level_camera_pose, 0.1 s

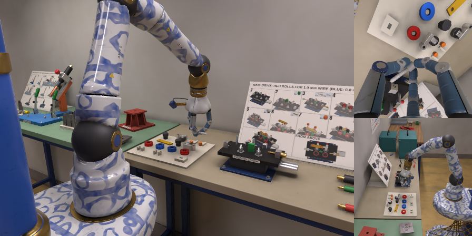R 71 291 880, 0 98 21, 45 -19 88, 10, tips 0 -14 145, 9 5 143, -12 8 145. Base. Camera 389, 0 26 97, 100 2 0
R518573470500598521545481588010t500500500i500500500m500500500 B500500500

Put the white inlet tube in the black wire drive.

R526575468482597515514487598000t500519489i484492490m521481483
